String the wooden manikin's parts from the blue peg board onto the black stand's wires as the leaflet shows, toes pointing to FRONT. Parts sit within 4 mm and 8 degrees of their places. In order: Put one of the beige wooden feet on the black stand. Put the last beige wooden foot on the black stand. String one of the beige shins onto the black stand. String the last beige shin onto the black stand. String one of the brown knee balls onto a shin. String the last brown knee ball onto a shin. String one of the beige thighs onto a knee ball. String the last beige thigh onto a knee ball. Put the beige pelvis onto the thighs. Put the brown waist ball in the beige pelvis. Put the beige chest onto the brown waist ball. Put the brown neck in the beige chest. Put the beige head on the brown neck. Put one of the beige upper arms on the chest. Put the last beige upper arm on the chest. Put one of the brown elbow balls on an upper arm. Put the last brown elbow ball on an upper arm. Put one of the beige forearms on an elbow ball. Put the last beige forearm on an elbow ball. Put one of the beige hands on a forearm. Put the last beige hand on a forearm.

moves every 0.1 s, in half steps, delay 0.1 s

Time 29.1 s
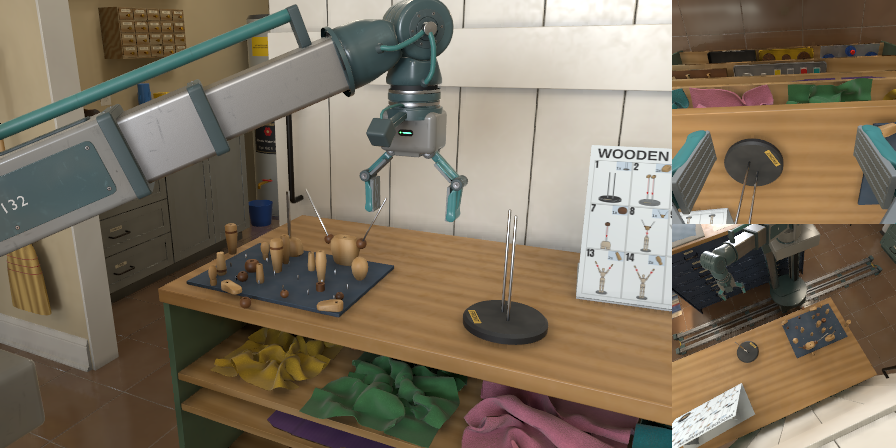C517 R526554433500600500411500546096e503505428

hold
R500496500
R500484500e500484500
R500466500e500466500
R500448500e501450502
R500438500e500438500
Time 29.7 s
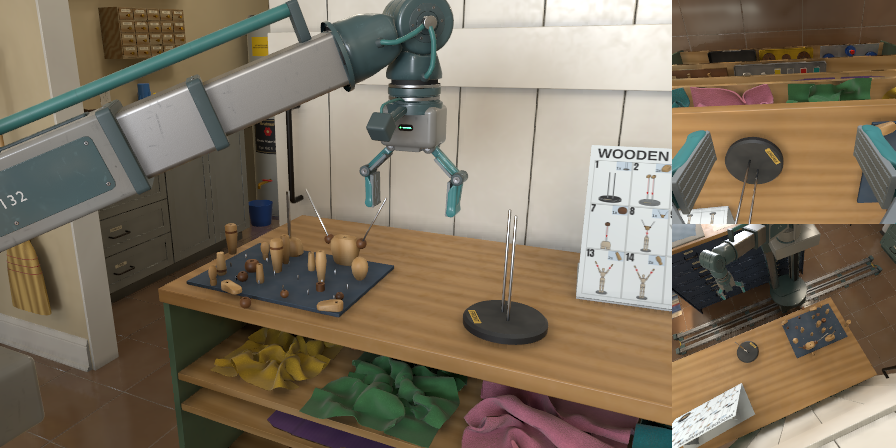C517 R526551433500600500411500546096e503503428

R500438500e500438500
R500438500e500438500
R500442500e500442500
R500444500e500444500
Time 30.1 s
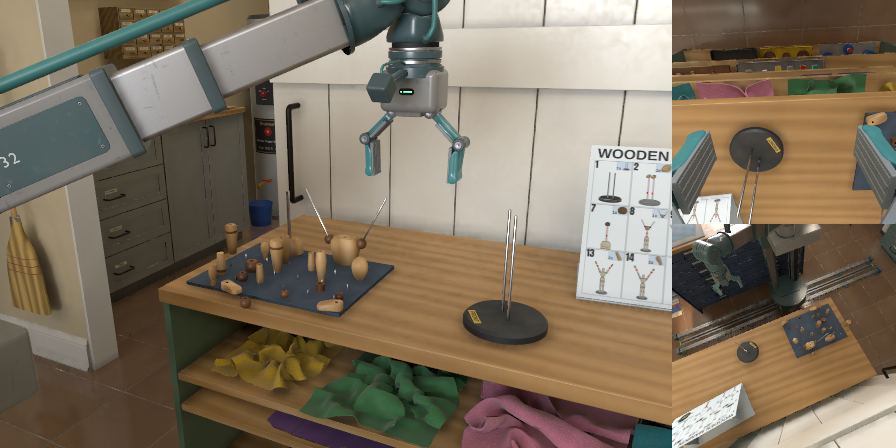C517 R526540433500600500411500546096e503492428

R500446500e500446500
R500450500e500450500
R500462500e500460500
R500478500
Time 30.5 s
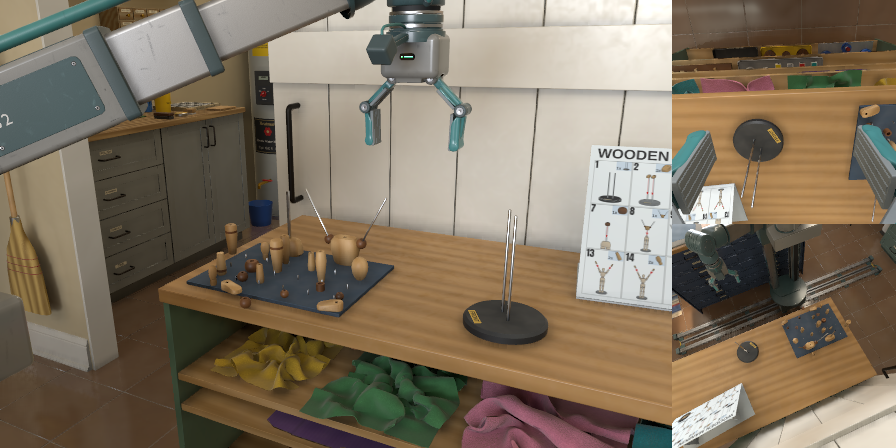C517 R526531433500600500411500546096e503483428

R500492500
hold
hold
hold
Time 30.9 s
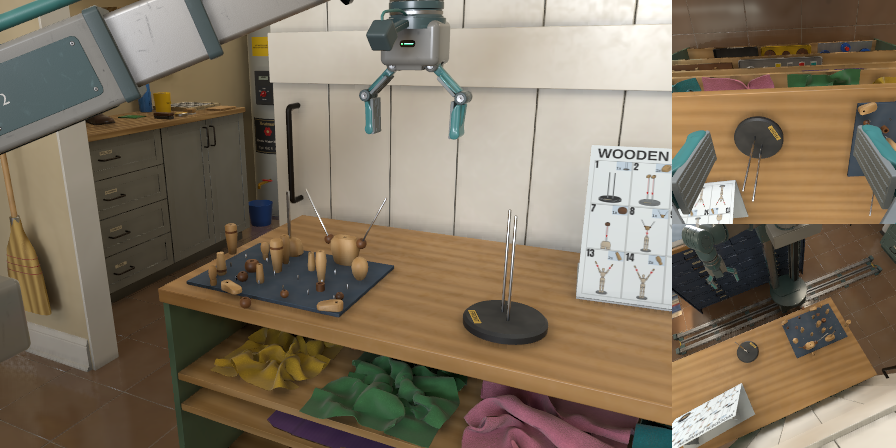C517 R526528433500600500411500546096e503480428

R496498514500494500500
R490498529499486498500
R481496553496476498500
R475494571496466498500
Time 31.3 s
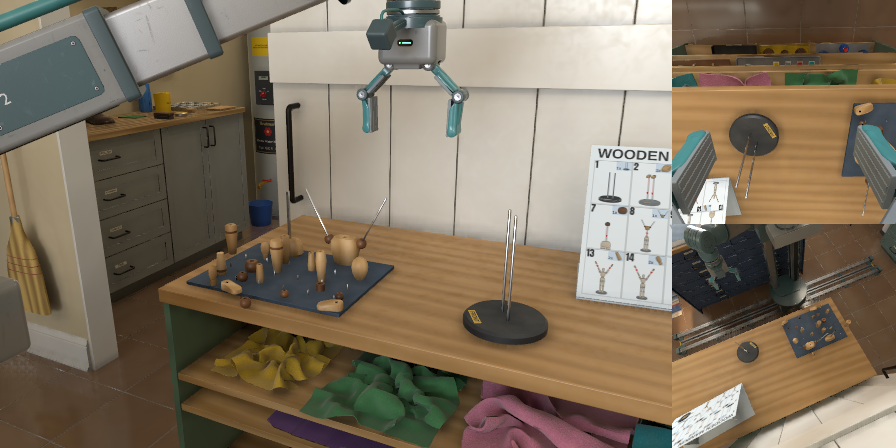C517 R525528436500600500409501542096e503480430

R472492586496460498500
R468492592494456499479
R466492596493454498500
R465492597493452498500
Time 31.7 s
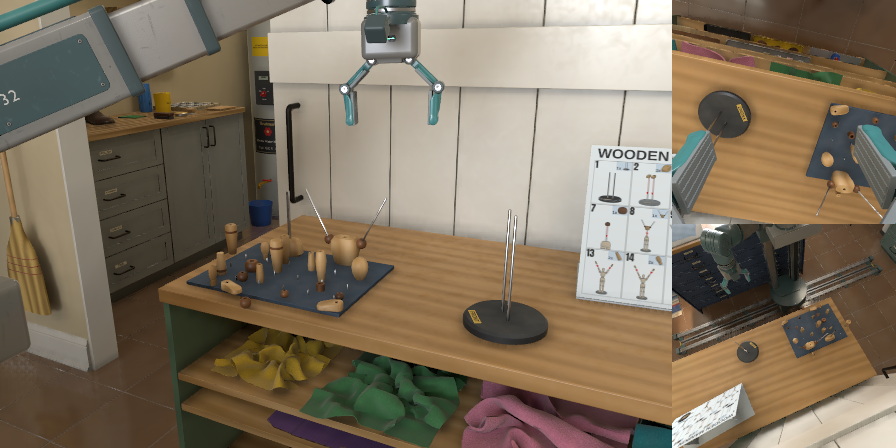C517 R520527451502600496402503519096e498479443

R466492599494454499500
R468492597494454499500
R468492597494454499500
R466494596493454501500
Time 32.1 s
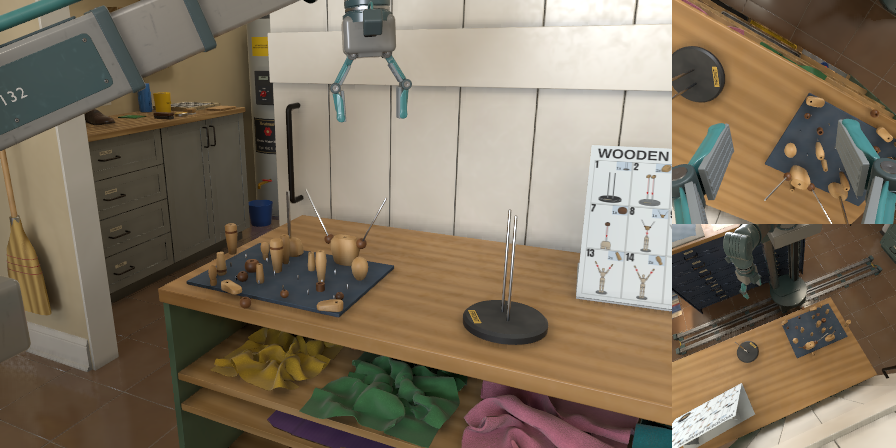C517 R514525468504600493401504490075e492478459

R467496590493454501500
R471504582494456502500
R479524560494458502500
R487544538494462502500
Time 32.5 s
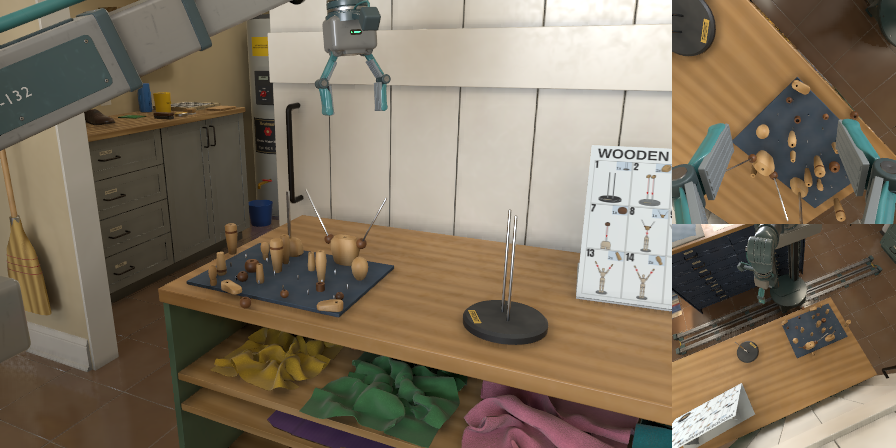C517 R509525484506599490407502463075e486477474

R494550518496470501500
R499544506497478500500
R500526500498488501500
hold
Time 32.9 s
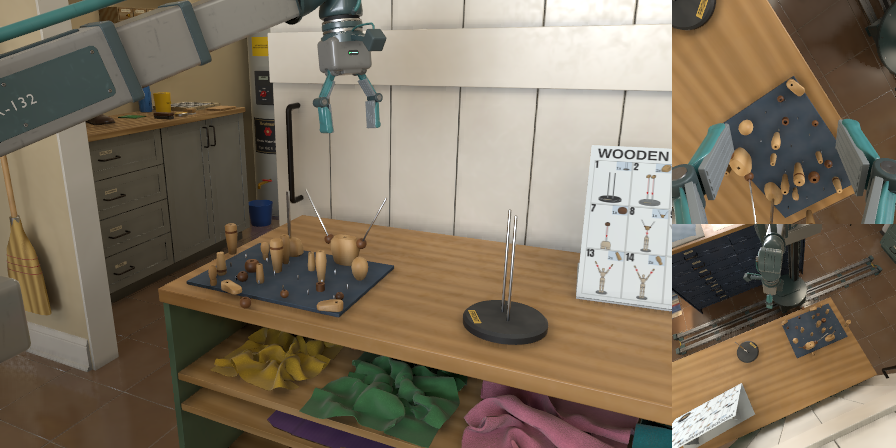C517 R507533487508599488415500447075e484484479

R500504500500498500500
hold
hold
R487510506502498503500
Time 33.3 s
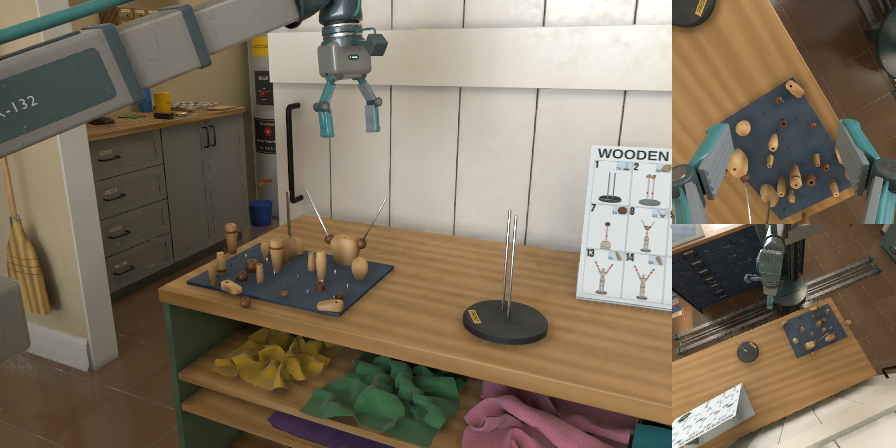C517 R507534487508599488416500446075e484485479

R474526513506496508500
R450550524512494516500
R432570534519492521500
R416584539521488524500
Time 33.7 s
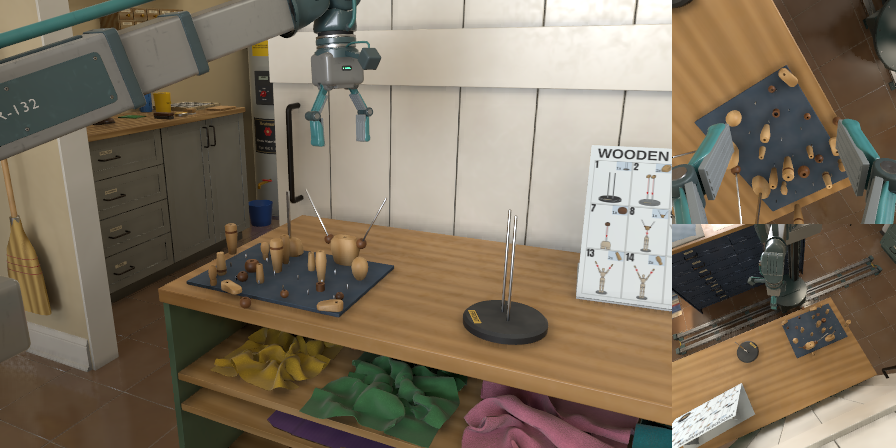C517 R502539490502600493417498444075e482488479

R410590541524488524500
R408592542526488526500
R408592542528488526460
R408592545528486526460
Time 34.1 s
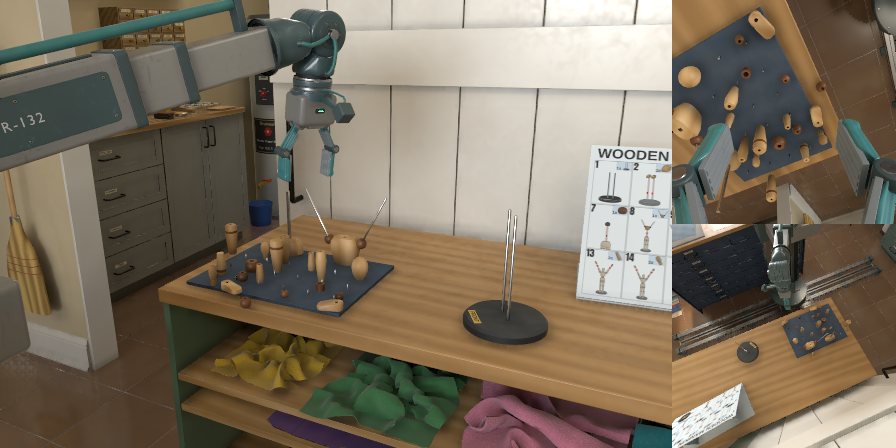C517 R487555497488599507422494438075e475502478

R408592545528486526460
R408592545527488524460
R408592542529490523468
R407592543530490522500
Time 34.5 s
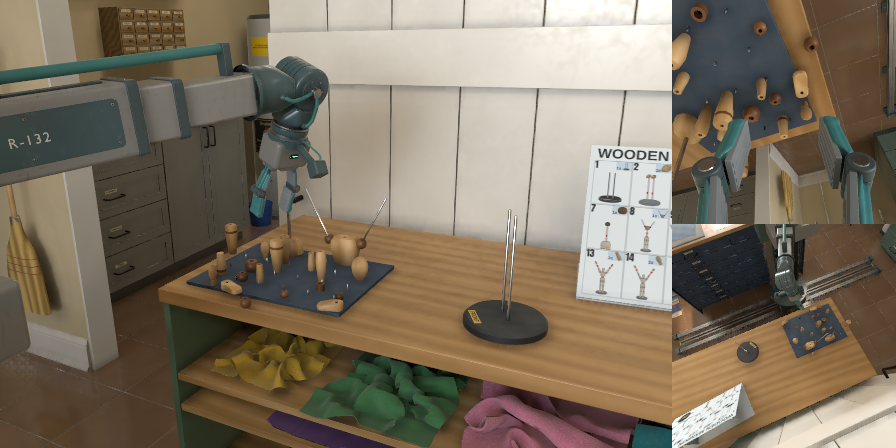C517 R470572505472594521428494430044e468518477

R408590542530488522500
R413588541530490522500
R421582539528490519500
R441574529521494514500
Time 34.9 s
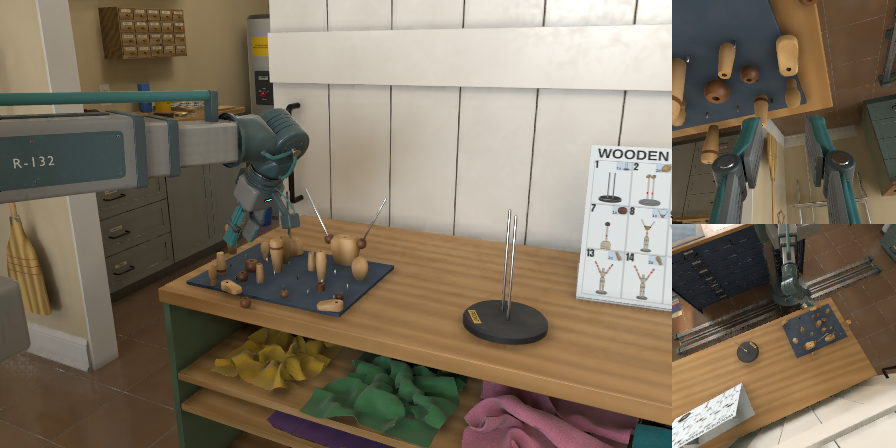C517 R454587512458584535434498425032e461536476

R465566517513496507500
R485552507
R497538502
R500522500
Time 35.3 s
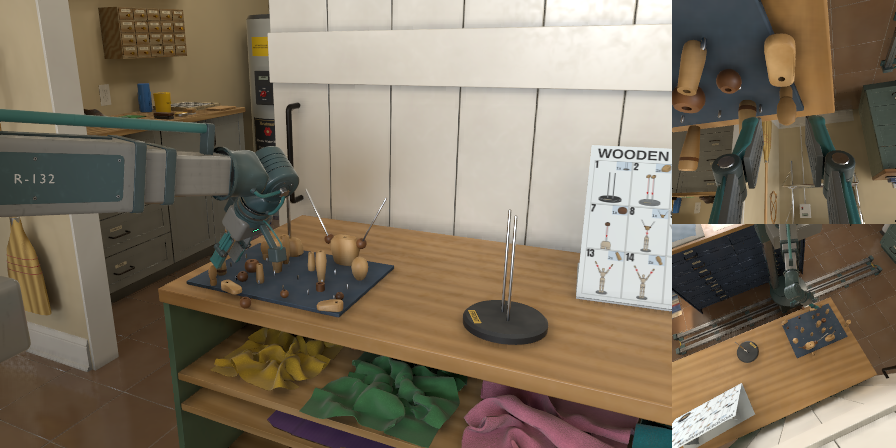C517 R448598515453579540435500424032e457549475

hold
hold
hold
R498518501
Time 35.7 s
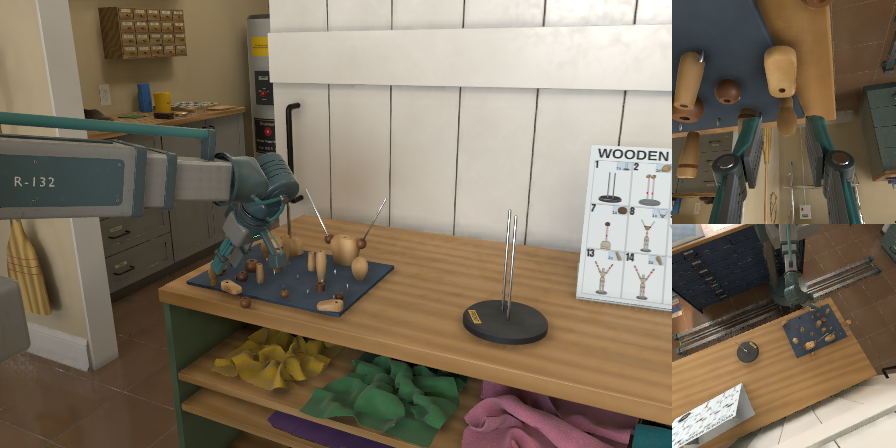C517 R448600515453579540435500424032e457551475

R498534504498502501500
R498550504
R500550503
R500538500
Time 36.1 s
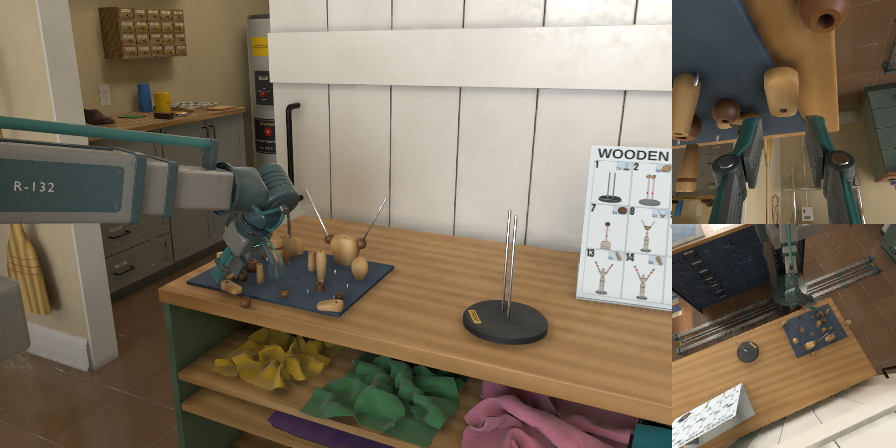C517 R448606516453579540435500424032e457555476

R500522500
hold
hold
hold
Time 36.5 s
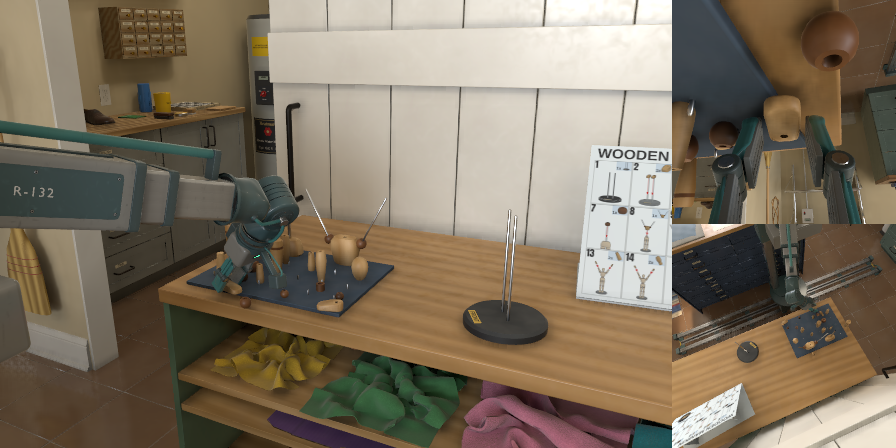C517 R448610516453579540435500424032e457559476

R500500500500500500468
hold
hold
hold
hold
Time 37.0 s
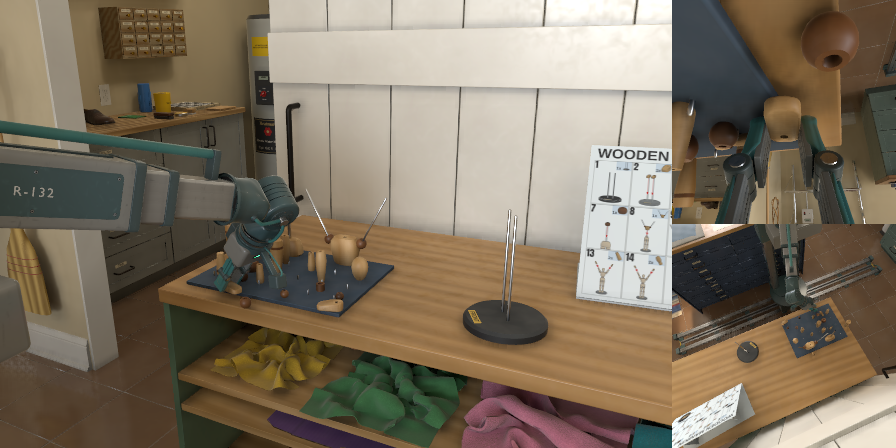C517 R448610516453579540435500424020e457559476

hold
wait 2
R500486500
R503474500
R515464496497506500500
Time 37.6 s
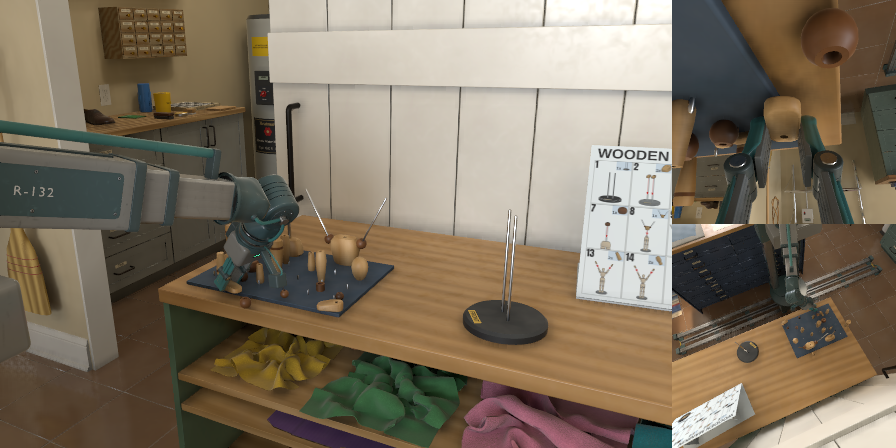C517 R448609516453579540435500424020e457559476

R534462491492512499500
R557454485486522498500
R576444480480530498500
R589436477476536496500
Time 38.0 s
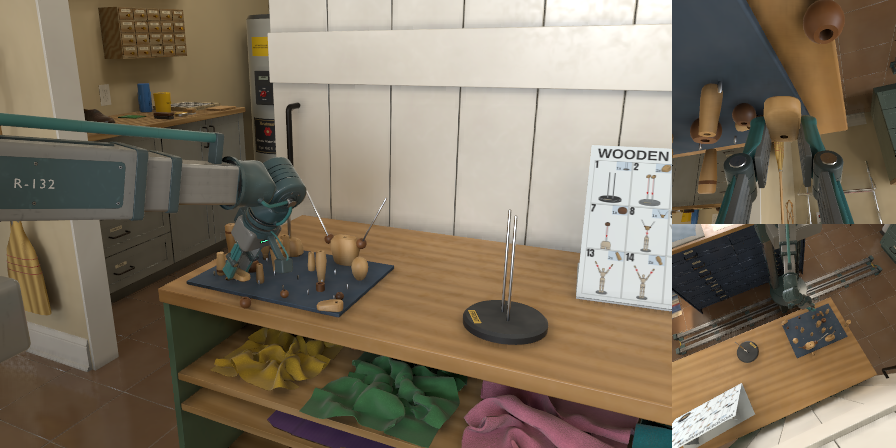C517 R454602514457581539429496430020e460552475

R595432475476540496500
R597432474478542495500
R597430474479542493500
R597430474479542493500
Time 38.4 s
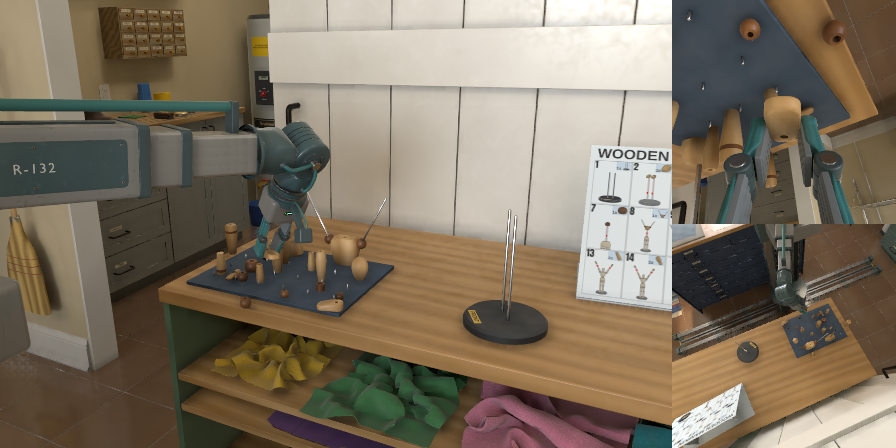C517 R471590509468588536414490450020e468540473

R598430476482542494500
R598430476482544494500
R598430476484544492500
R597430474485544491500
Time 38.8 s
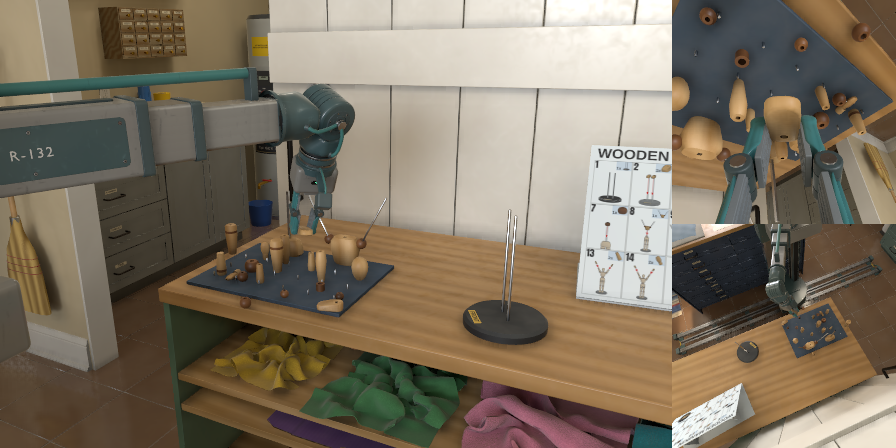C517 R488578505481592533404489475020e478527472

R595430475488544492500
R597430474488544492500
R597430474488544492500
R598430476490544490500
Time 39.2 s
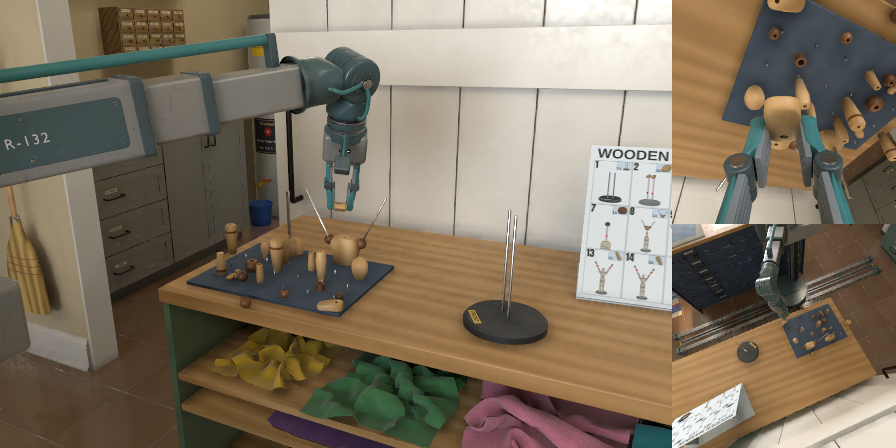C517 R505565501494596529400493503020e487515471

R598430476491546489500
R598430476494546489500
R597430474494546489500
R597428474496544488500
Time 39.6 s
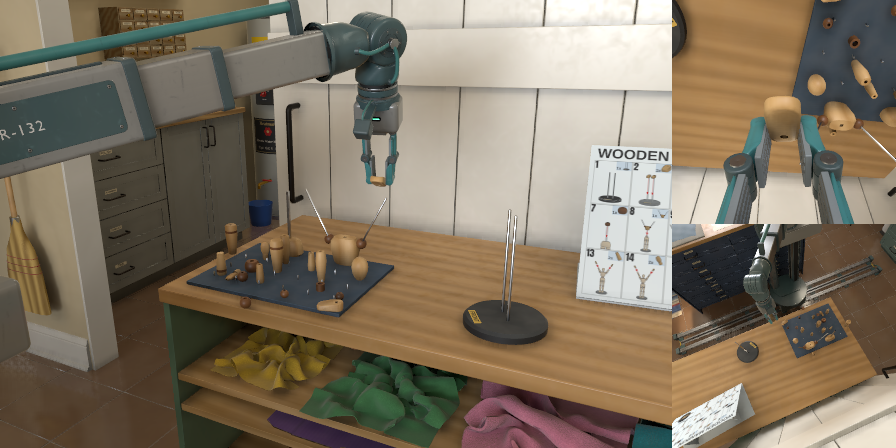C517 R522553496507597524405499530020e496504470

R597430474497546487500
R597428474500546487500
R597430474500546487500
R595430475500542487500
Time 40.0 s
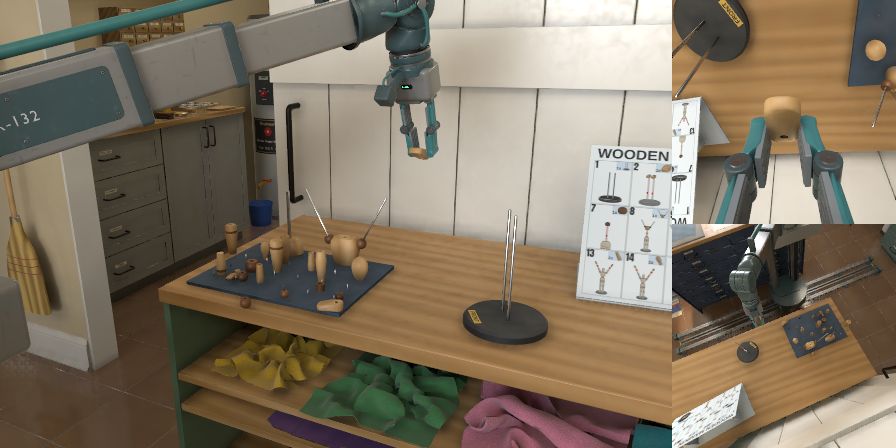C517 R539540492519596519417506555020e506493469

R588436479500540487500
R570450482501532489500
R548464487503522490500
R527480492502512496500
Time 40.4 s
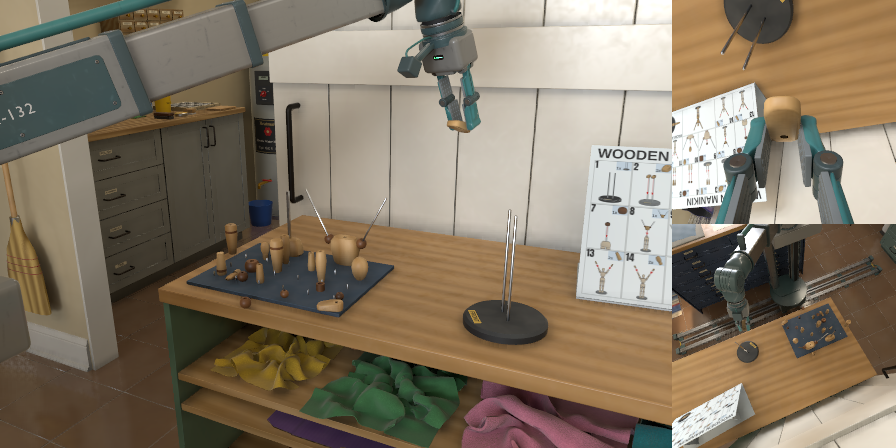C517 R554530488530594514432511572020e515483469

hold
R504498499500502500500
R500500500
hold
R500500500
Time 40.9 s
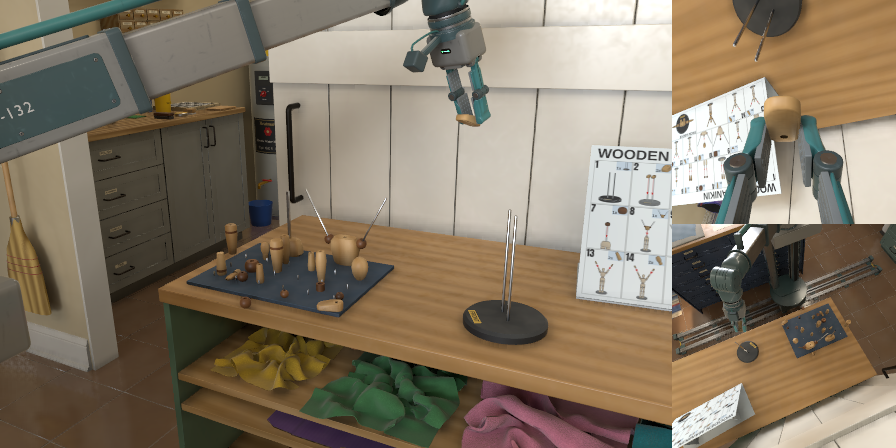C517 R556528487531594514435511575020e517482469

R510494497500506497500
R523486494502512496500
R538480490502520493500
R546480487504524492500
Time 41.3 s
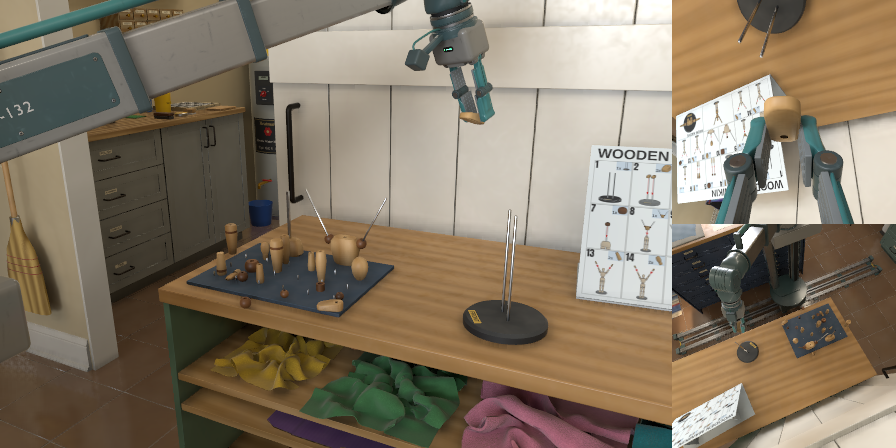C517 R558527487534593513438512578020e517481469

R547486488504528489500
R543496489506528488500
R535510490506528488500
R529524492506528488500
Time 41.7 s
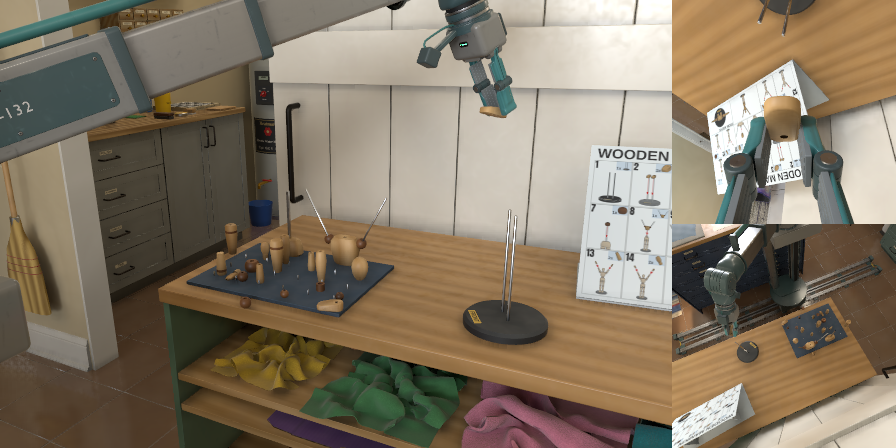C517 R566525485541591509452513587020e521480469

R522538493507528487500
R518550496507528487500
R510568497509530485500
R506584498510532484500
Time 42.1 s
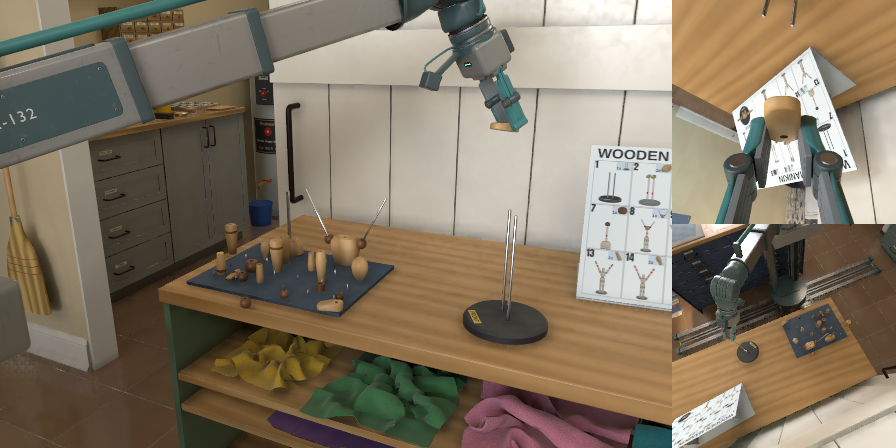C517 R570531483549587505469512594020e521486469

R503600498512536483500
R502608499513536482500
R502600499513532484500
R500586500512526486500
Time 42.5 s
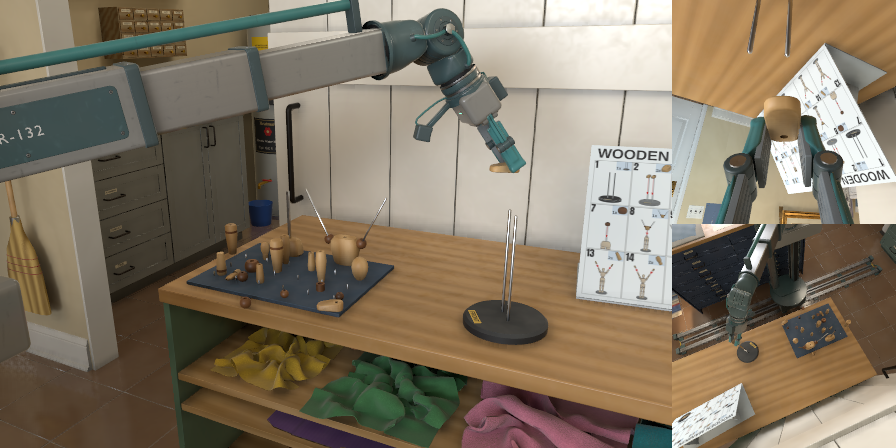C517 R571549483558581500491507599020e517503471

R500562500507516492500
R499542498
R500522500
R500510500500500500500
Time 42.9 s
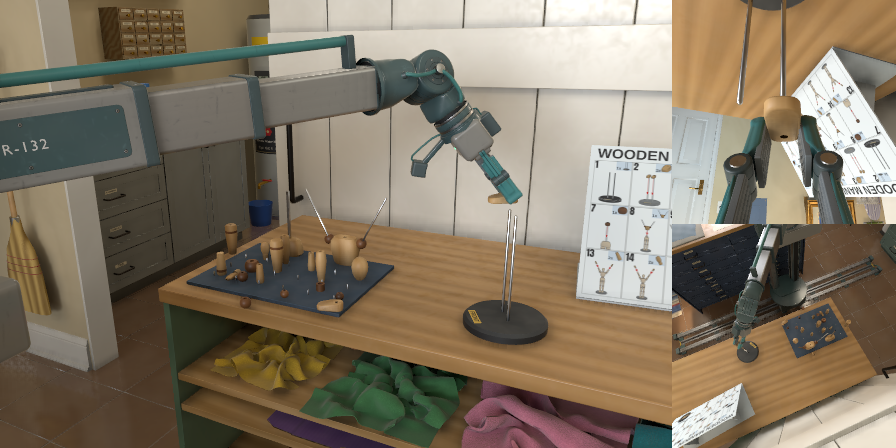C517 R571559483562579498500503600020e514516473

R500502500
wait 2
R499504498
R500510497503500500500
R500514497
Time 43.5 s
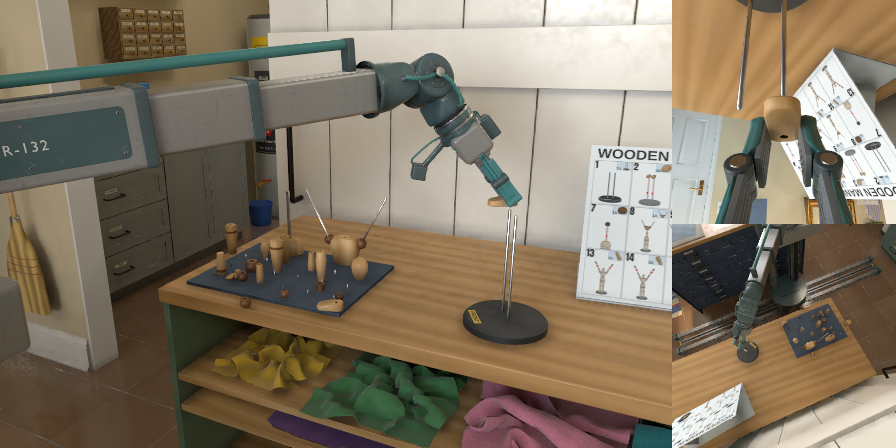C517 R571560483562579498500503600020e514517473

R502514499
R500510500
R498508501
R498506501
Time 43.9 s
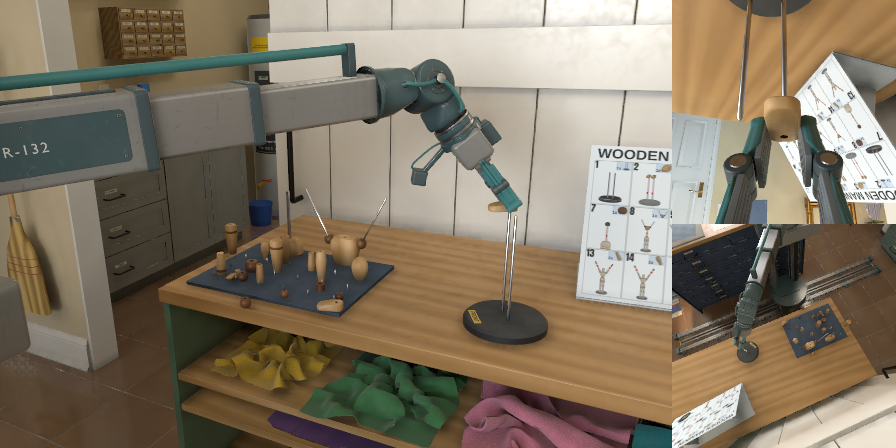C517 R571562483562579499500502600020e514519472

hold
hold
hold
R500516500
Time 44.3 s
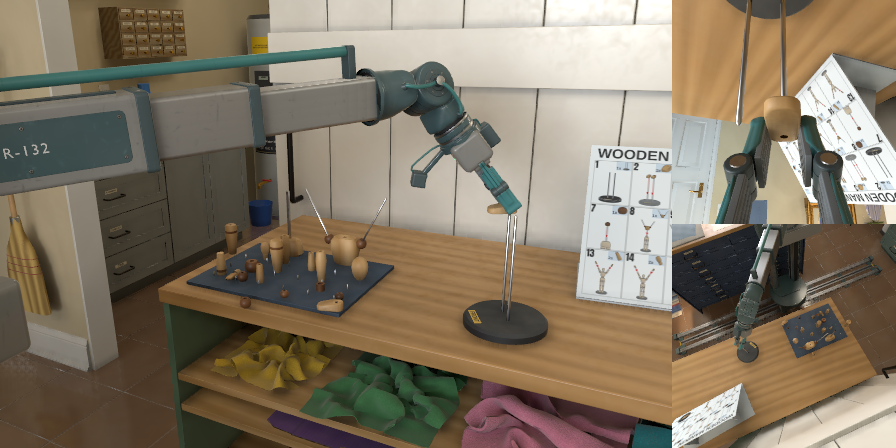C517 R571563483562579499500502600020e514520472

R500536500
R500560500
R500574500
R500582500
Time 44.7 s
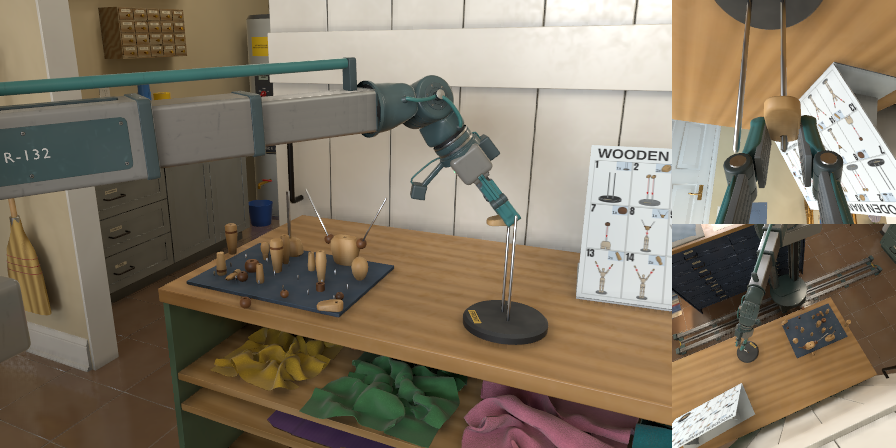C517 R571570483562579498500502600020e514524472

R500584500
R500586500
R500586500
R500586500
